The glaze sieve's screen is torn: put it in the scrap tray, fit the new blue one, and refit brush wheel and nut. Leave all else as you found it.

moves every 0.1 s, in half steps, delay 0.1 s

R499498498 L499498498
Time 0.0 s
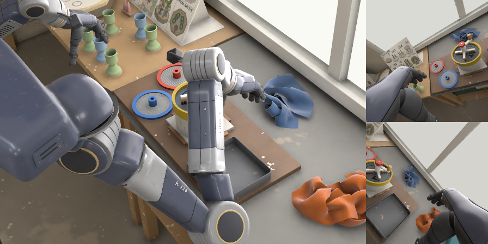C544 R517729492500600500562500578096t515488623i521606624m504606625r487607622l472604602e505727411 L427730554500600500438500422096t515512623i521394624m504394625r487393622l472396602e344720541

hold
Ri501500500r500489501l500498501
Ri502500500m501500500r500458494l502476507
Rm502500500r502437467l506446496
Rm502500500r503449447l507439468
Ri501500500r502476456l505461455
Rr501496479l501489465
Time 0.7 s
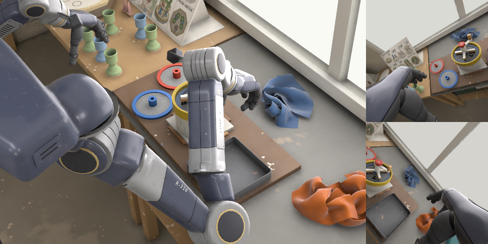C544 R517729492500600500562500578096t515488623i523606624m506606625r490540581l478542587e505727411 L427730554500600500438500422096t515512623i521394624m504394625r487393622l472396602e344720541

Rl500501483
Rr500500498
Rr500501496l501500497
Li501500500r500511501l500502501
Rr500500498 Li502500500m501500500r500542494l502524507
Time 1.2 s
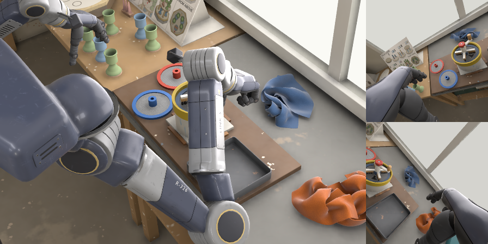C544 R517729492500600500562500578096t515488623i524605624m506606625r490540568l479539560e505727411 L427730554500600500438500422096t515512623i521394624m504394625r487393622l472396602e344720541

Rr500500499 Li502500500m502500500r502564467l506554496
Lr503551448l507561468
Lr502524456l504538454
Lr501504479l502512463
Ll500500484
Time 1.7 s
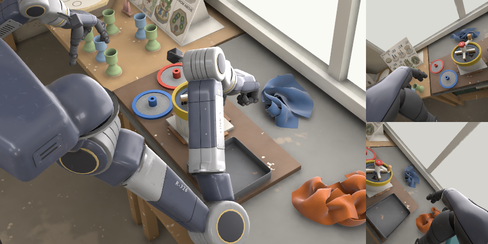C544 R517729492500600500562500578096t515488623i524605624m506606625r490540566l479539560e505727411 L427730554500600500438500422096t515512623i523394624m506394625r490460572l478462570e344720541

Lr500499495l501500494
R499506498 L499506498
R499518498e500518500 L499518498r500500498e499520498
R498534497e500534500 L496534498r500500499e500536500
R497546499e497546499 L497546499e499546498
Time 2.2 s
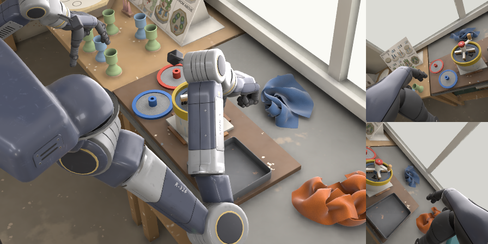C544 R517732491500600500562500578096t515488623i524605624m506606625r490540566l479539560e505731410 L427733554500600500438500422096t515512623i523394624m506394625r490460567l479461559e344724541

R497548499e495546498 L499548498e498546497
R499542498e497542499 L499544498e499542498
R499536498e501538502 L499538498e500540500
R499530498e505534504 L497530499e503534505
R499518498e510524506 L497518499e505524509
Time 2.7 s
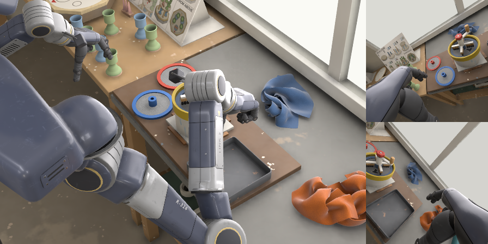C544 R517744491500600500562500578096t515488623i524605624m506606625r490540566l479539560e504743410 L427745554500600500438500422096t515512623i523394624m506394625r490460566l479461559e344735540

L499504498
hold
hold
hold
hold
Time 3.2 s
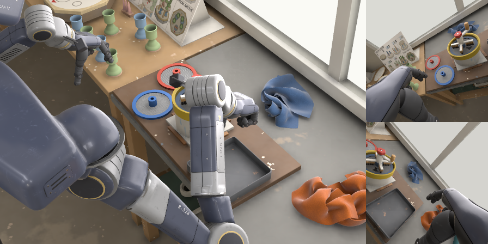C544 R517746491500600500562500578096t515488623i524605624m506606625r490540566l479539560e505744411 L427747554500600500438500422096t515512623i523394624m506394625r490460566l479461559e344737541

B503504495
B510512482
B520523465
B529533450
B535540441
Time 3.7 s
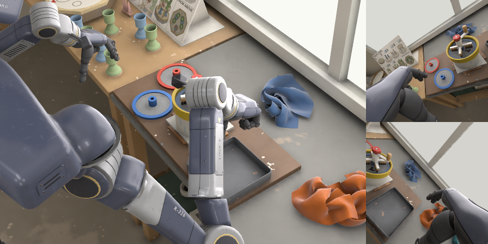C544 R519746490500600500568500573096t515488623i524605624m506606625r490540566l479539560e500744412 L434746560500600500432500427096t515512623i523394624m506394625r490460566l479461559e352737558

B537542437
B536540439
B531534447
B523526460
B513515476
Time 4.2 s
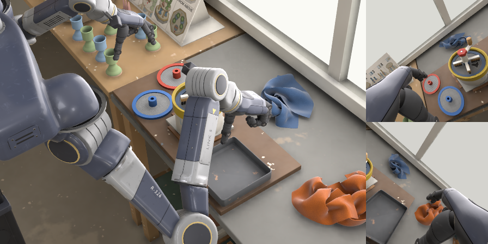C544 R525746493500600499582500557096t515488623i524605624m506606625r490540566l479539560e489744418 L457747579500600499418499443096t515512623i523394624m506394625r490460566l479461559e375737591

hold
hold
hold
hold
hold
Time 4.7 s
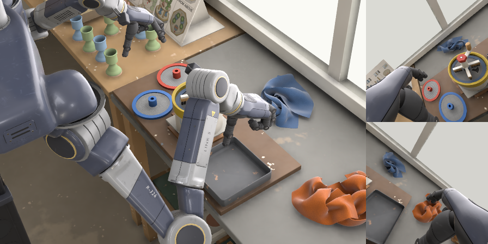C544 R525745490500600500584500554096t515488623i524605624m506606625r490540566l479539560e488744418 L460746578500600500416500446096t515512623i523394624m506394625r490460566l479461559e377737593

hold
hold
hold
hold
hold
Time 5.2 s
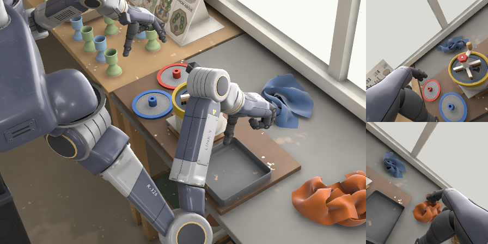C544 R525746491500600500584500555096t515488623i524605624m506606625r490540566l479539560e489744418 L460747579500600500416499446096t515512623i523394624m506394625r490460566l479461559e377737593

R498498493500492500500t500506501i500490501m500493500 L519500490500508500500t500494501i501510501m500507500
R498496487500484500500t500512501i500485501m500488500 L541500481500518500500t500488501i501515501m500512500
R498492482500476500500t500512501i500486500m500488500 L561498471500526500500t500488501i500514500m500512500
R496492475500468500500t500513500i500489500m500488500 L573498464501532499500t500487500i500511500m500512500
R496492472501466499500t500512500i500488500m500488500 L580502459501536499500t500488500i500512500m500512500e563480508
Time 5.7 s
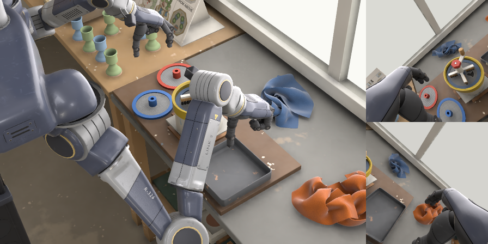C544 R525745489500600500577500564080t515498624i524591625m506596625r490540566l479539560e487744416 L468747576499600500410499456080t515502624i524409625m506405625r490460566l479461559e384735594

R496490472501464499500t500513500i500487500m500488500 L583506459501536499500t500487500i500513500m500512500e563480505
R496490472500464500500t500513500i500488500m500488500 L580518462499536499500t500487500i500512500m500512500e556488497
R496490472500464500500t500511500i500488500m500488500 L573530464499532499500t500489500i500505500m500512500e549496490
R494492473500466500500t500510500i500495500m500488500 L554532473500524497500t500491500i500505500m500505500
R493492472500466500500t500508500i500495500m500495500 L532528486500514497500t500498500m500505500
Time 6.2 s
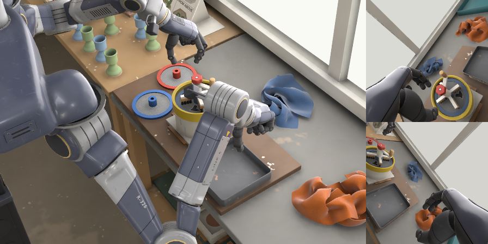C544 R525742481501600500549500587039t515518624i524571626m506575625r490540566l479539560e483743408 L492752564499600500400499490041t515482624i524426625m506425625r490460566l479461559e402731594

R493490472500466500500t500502500i500498500m500495500 L511518494500506497500t500498500
R495490476500468500500t500503500 Lt501491498i499505499m500507498r500500499l500499499
R495494482499476501500t501509498i499495499m500494498r500500499l500500499 L497500500t500498500i500500501m500501500r500500499l500499500
R498496487499484501500t500502500i500499500m500499500r500500499 L497500500500500500500i500499500r500499500
Ri500501500r500501500 Lr500500501l500500501
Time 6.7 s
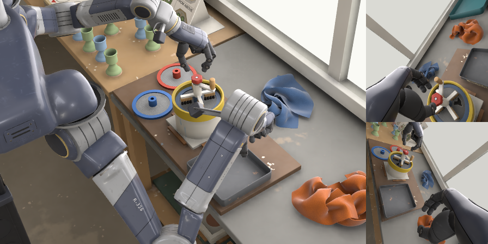C544 R524741475500600500524500597027t515525624i523567625m506568625r490540566l479539560e483741406 L495755563500600500400500495029t516474623i523430625m506430624r490460566l479461559e403732593

R497498500r500500501
Rl500500501 L497498500t500501500
hold
Lr500500499
hold
L497498500
R496498499r500500499
hold
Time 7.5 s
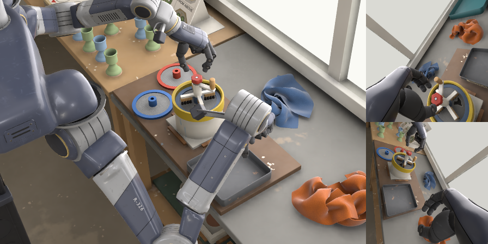C544 R524741474500600500521500598028t515525624i523568625m506568625r490540567l479539560e483741406 L495755563500600500400500495035t515478624i524428625m506428625r490460566l479461560e403732593

hold
hold
L497512500
L499528501
L500534503
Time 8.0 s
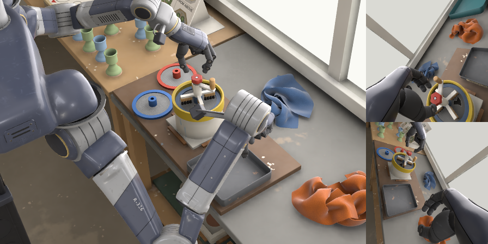C544 R523740474500600500521500598028t515525624i523568625m506568625r490540566l479539560e483741406 L495758563500600500400500495035t515478624i524428625m506428625r490460566l479461560e402733592

L499534501t500496500i500504500m500504500
L499528501t500489500i500511500m500511500
L499520499t500491498i500504499m500504498r500500499l500500499
L499510499t502478493i499509497m500509496r500500497l500500497
R497500500 Lt504465485i498514494m500513493l501500497
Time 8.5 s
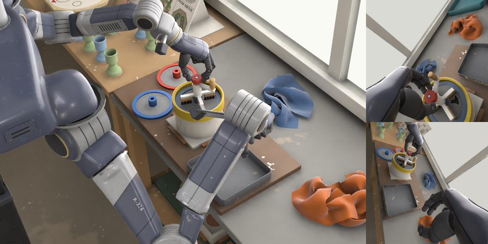C544 R523740474500600500521500598028t515525624i523568625m506568625r490540566l479539560e483741406 L496764563500600500400500495024t515473624i524433625m506434624r490460565l478461558e400737591

Lt504464485i498516495m500516494r500500497
Lt504465485i497517495m499517494r500500497l501499498
L500502500500498500500l501499498
L500502500500488500500t504465484m499516493r500500497l500500498
L499502501500478500500t504464484r500500497l500500498e508502497
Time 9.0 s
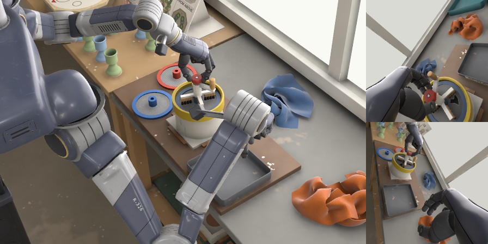C544 R523741474500600500521500598028t515525624i523568625m506568625r490540566l479539560e483741406 L496764563500600500400500493022t515472624i524434625m505435624r490460561l479460555e400737590

L499502501500470500500
L499502501500468500500r500499498l500499498
L499502501500466500500
L499502504500466500500t510465484r500499498l500499498
L499500504500466500500
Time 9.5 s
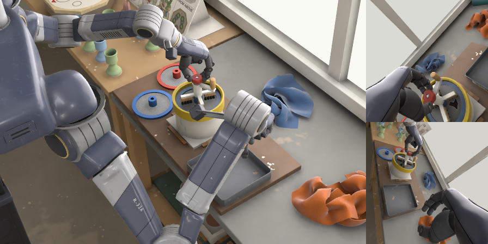C544 R523741474500600500521500598028t515525624i523568625m506568625r490540566l479539560e483741406 L496764563501600500407500464021t508471623i524436625m505434624r490459557l478459552e404739587

L497500506500466500500e524498492
L499500504501466501500t515465485i497516494m500517493r499498499
L499500501501466501500
L500500500500468500500
L500500500500472500500t516465484i497517494m500514494
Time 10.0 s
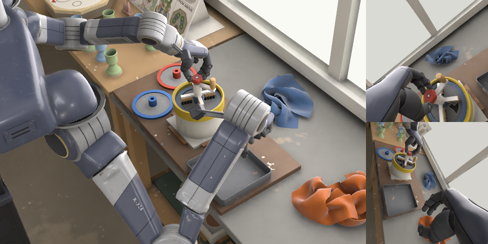C544 R523741474500600500521500598028t515525624i523568625m506568625r490540566l479539560e484741406 L496764563500600500420500440019t508470623i524435625m505436624r490458556l478459551e409739585

L499500499500482500500
Lt519465484
hold
hold
L501500499500486500500t519466484i495518493
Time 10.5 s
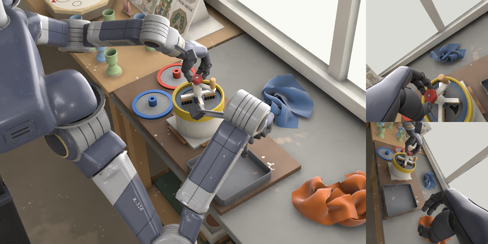C544 R523740474500600500521500598028t515525624i523568625m506568625r490540566l479539560e483741406 L495764564500600500426500432018t508469623i526435625m504437624r490457556l478459551e412740584

L501500499500476500500
L503500497500482500500t519465483i495520492m501510495
hold
Lt520465483m501509496
hold
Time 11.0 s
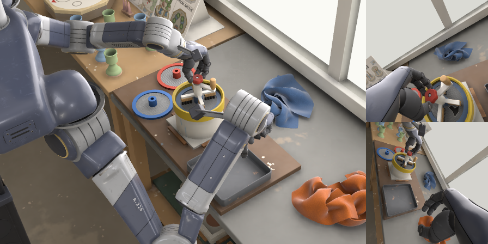C544 R523740474500600500521500598028t515525624i523568625m506568625r490540566l479539560e483741406 L495764564500600500434500425017t509469623i525434625m505439623r490457556l478459551e414740582

L503500497499502499500
L503500497499516499500e488496511
L503500497500532500500
L503502497500544500500
L503502497499552499500t517465483i496523491m500507497
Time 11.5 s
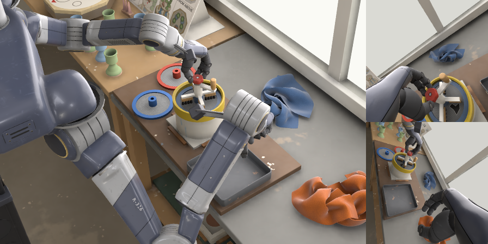C544 R523740474500600500521500598028t515525624i523568625m506568625r490540566l479539560e483741406 L495764564499600500419500441018t515470623i524433625m505441623r490457556l478459551e409739585

L503502497499554499500e461494522
L503502497500554500500t510473489i497518494m500503499
L503504494500550500500t500490497i499507498m500499500
L501504493499542499500t494501500i501500500m500496502
L501504493499524499500t493503500i501499500m500494502
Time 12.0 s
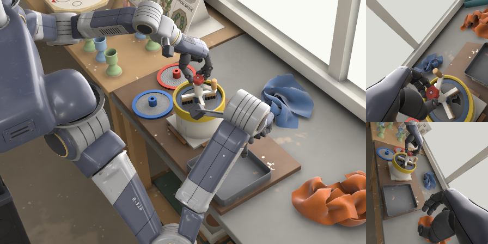C544 R523741474500600500521500598028t515525624i523568625m506568625r490540566l479539560e483741406 L495764564500600500402500481017t524470623i523430625m505445621r490457556l478459551e402737589

Lt494504500i501499500m500492502
L498500493t498503500i500497500m500493501
L497496494500502500500t499506500i500494500m501489501r500500503l500500503
Lt499507501i500497500m501488502r500501504l500501503
Lt499505501i499500500m502489502r500502507l501502506
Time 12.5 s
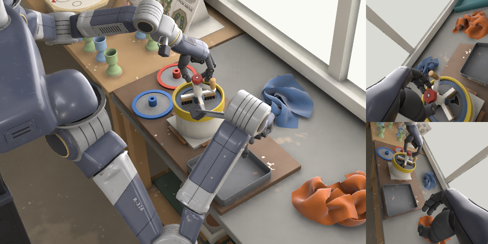C544 R523741474500600500521500598028t515525624i523568625m506568625r490540566l479539560e483741406 L496765563500600500401500488034t516477624i524425625m505431624r490458558l478459552e401737590

Lt499495500i500505500m501501501r500502508l501502506
L500500500t499486500i500512500m500511500r500501506
Li500512500
Lt500498500i499501500m500501500
Lt502486496i499504498m500503498r500500498l500500499
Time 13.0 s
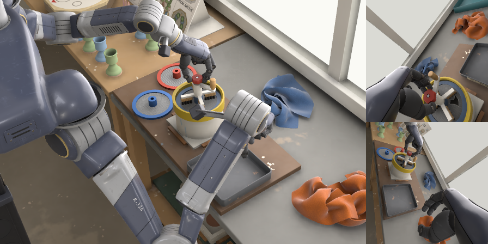C544 R523741474500600500521500598028t515525624i523568625m506568625r490540566l479539560e483741406 L496764563500600500401500488025t515474625i524434626m506433626r490460566l479461559e401737590

Lt503472488i498511495m499510494r500500497l501500497
Lt504464484i498517494m499516493
L500498500500498500500r500500497l501499497
L500496500500488500500t504464484i497519494m500517493r500500497
L501496501500478497500l500500498
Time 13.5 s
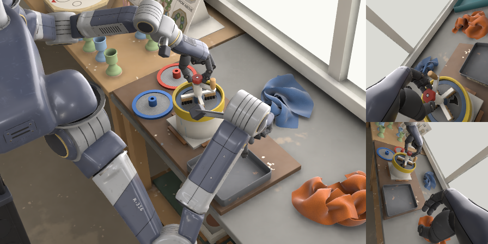C544 R523741474500600500521500598028t515525624i523568625m506568625r490540566l479539560e483741406 L496765563499600500401499486022t515471624i524434625m506433624r490460562l479460556e401737590

L500498500500472497500r500500497l500500498e512502495
L499498501500468500500i497517494l500500498
L499498504500466500500
L499498504500466500500t510464484m499518493r500499498l500499498
L497498503501466501500
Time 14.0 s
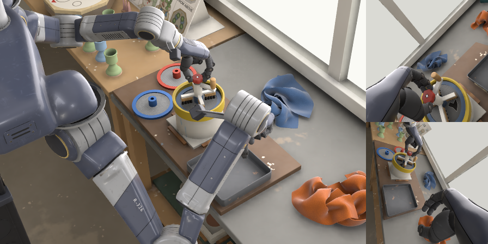C544 R523741474500600500521500598028t515525624i523568625m506568625r490540566l479539560e483741406 L496765563500600499410500457021t508470623i524436625m507432625r490460559l479460553e406739587

L497498503501466501500t514464484m499519492r500499498
L499498504501466499500
L497498506501466499500t518464484r500499499l500499499
L496498504500468500500e528494490
L497498503500470500500t519464483r500499499
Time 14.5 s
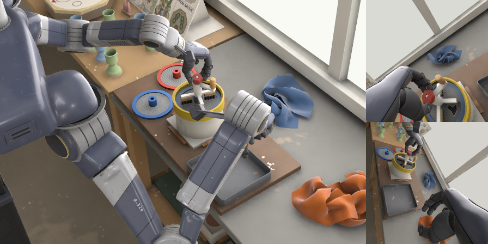C544 R523741474500600500521500598028t515525624i523568625m506568625r490540566l479539560e483741406 L496765563500600500426500433021t508471623i525436625m507433625r490458557l478458551e412739584

L497498503500482500500
L500498500500494500500
Lt506463483i497519493m499516493r499499499
Lt502464484m499514494
L501498499500494500500t500466485i497519493m500513494
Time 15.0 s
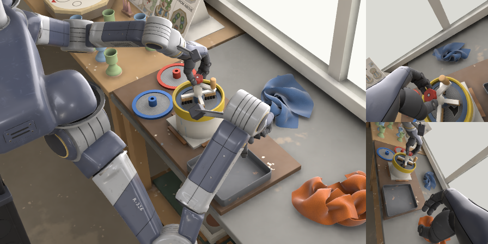C544 R523741474500600500521500598028t515525624i523568625m506568625r490540566l479539560e484741406 L496765563500600500432500427021t522471624i524434625m505436624r490457556l478458551e414739583

L501498499500460500500t499468487i497517494m500511495
L503498497500426500500t498471489i498516495m500510496
L503498497500426500500t498472489i499515495m500509496e562490459
L500500497500442500500
L503500497500450500500t502473490i498513496e547442507
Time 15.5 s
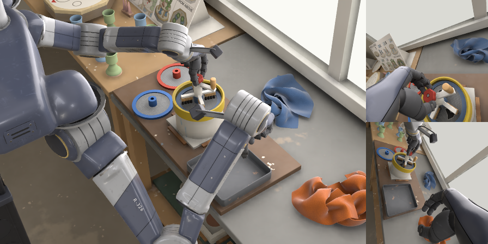C544 R523741474500600500521500598028t515525624i523568625m506568625r490540566l479539560e483741406 L496765563500600500477500403022t515471624i525435625m505434625r489457556l478458551e426738574

L501500499500452500500e553394537
L500500503500440500500e559376527
L499500501500420500500e565376499
L500498503500408500500e562392475
L500498503500404500500e552418460
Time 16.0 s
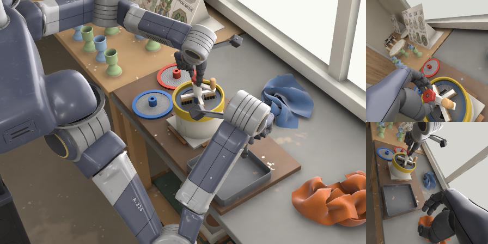C544 R523741474500600500521500598028t515525624i523568625m506568625r490540566l479539560e483741406 L496765563500600501532501405022t513471624i525435625m505433625r489457556l478458551e438714579

L499498501499412499500t504483495i498509498m500508497e539444460
L499498501499444499500t501496499i499502499m500502499e521470473
L499498501499474499500t500501500i500499500m500499500
Lt500502500i500498500m500498500
L497498500t501503500i500497500m500497500
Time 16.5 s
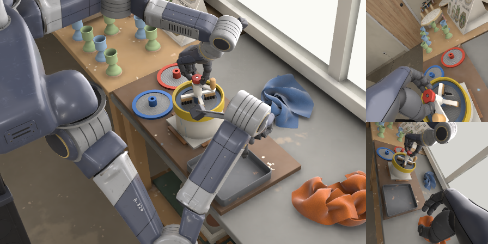C544 R523741474500600500521500598028t515525624i523568625m506568625r490540566l479539560e483741406 L496764563500600501576500436026t513473624i525433625m505431625r489457556l478458551e447701571

Lt501506500i500496500m500496500r500500501l500500501
Lt501505500i500496500m501496500r500501504l500502504
Lt501503500i499498500m501498500r501503505l500501503
Li499499500m501501500r500502506l501502505
L496500502t501500500r500500504l501500503
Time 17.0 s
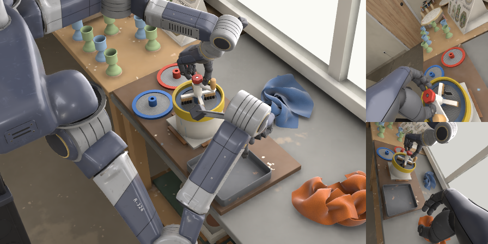C544 R523741474500600500521500598028t515525624i523568625m506568625r490540566l479539560e483741406 L497764563500600500576500435035t514478624i524428625m506427625r490460561l478460554e447701571

Lr500500504l500500503
L496500502l500500502
Lr500500502
Lr500500502l501500501
Ll501500501
L496498499500520500500e503476503
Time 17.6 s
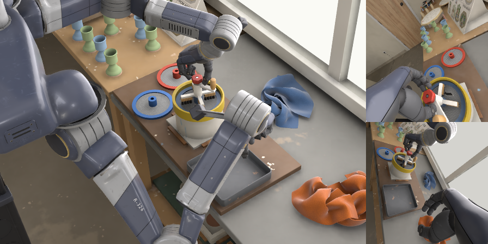C544 R523741474500600500521500598028t515525624i523568625m506568625r490540566l479539560e483741406 L496765563500600500576500435035t514478624i524428625m506428625r490460566l478460558e447701572

L497498497500552500500
L497498500500580500500l500501501e485464529
Re501494496 L497498500500598500500
L496498499500606500500
L494498497500608500500
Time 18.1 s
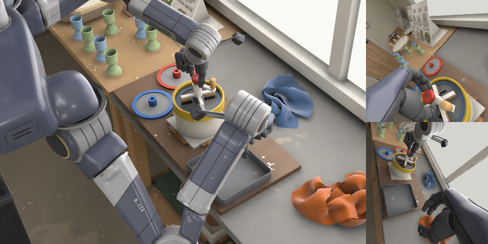C544 R523741474500600500521500598028t515525624i523568625m506568625r490540566l479539560e484740405 L496764563500600500521500402035t515478624i524428625m506428625r490460566l479461560e443693578

L494500497500608500500
L496498499500608500500
L496498499500608500500e420472559
L496498499500608500500
L496498499500604500500e420476544
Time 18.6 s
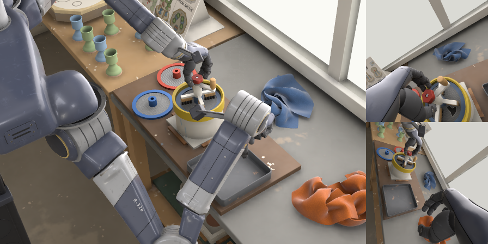C544 R523741474500600500521500598028t515525624i523568625m506568625r490540566l479539560e484740405 L496765562499600501419500441035t515478624i524428625m506428625r490460566l479461560e421684597

L494498500497596500500
L496498502497584500500e453472517
L499498501499566499500
L500498500499552499500m500501500
L499498501499546499500
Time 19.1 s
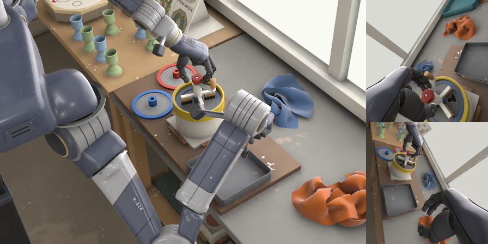C544 R523741474500600500521500598028t515525624i523568625m506568625r490540566l479539560e483740405 L495765562499600501400499505035t515478624i524428625m506428625r490460566l479461560e410678601

L499498504499544499500
L499498504500548500500e474572520
L499500501500554500500e473610521
L497500500500558500500e482614508
L497500500501560499500e497606494
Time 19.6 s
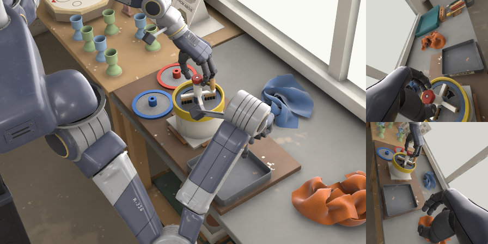C544 R523741474500600500521500598028t515525624i523568625m506568625r490540566l479539560e483740405 L495765563500600500416500554035t515478624i524428625m506428625r490460566l479461560e404696605

L497500500501572499500e523594480
L497500500500590500500
L499500501501602501500
L499500501501608501500
L500498500500600500500t500496500i500504500m500505500e599480447
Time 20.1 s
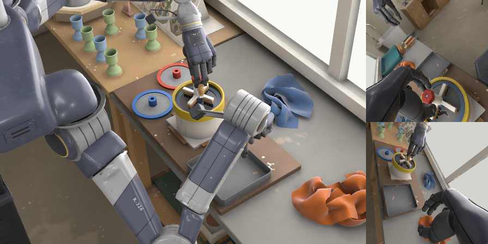C544 R523741474500600500521500598028t515525624i523568625m506568625r490540566l479539560e483740405 L495765563500600500475500597035t515478624i524428625m506428625r490460566l479461560e414710599

L500496500500584500500
L497496500503560500500i500504500m500505500
L497498500503534500500t500497500i500504500m500505500
Lt500502500i500504500
L497500500501494501500t500495499i500502499m500502499r500500499
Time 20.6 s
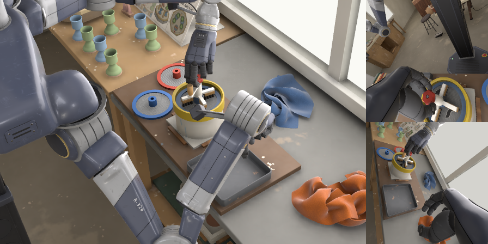C544 R523741474500600500521500598028t515525624i523568625m506568625r490540566l479539560e483740405 L495764563500600499533500595026t515476624i524435625m506434626r490460566l479461560e432706587

L497500500500474500500t501484496i499506498m500507497r500500497l501499498
L499500501500452500500t502473492i498510497m500511495e456510531
L496498502501426499500t502473491i498510497m499512495r500500497l501500497
L496498502501404499500t501482495i499508498m499510496r500500497l501500497e408512554
L497498500499394499500t502482495i499509498m499511496r500500497
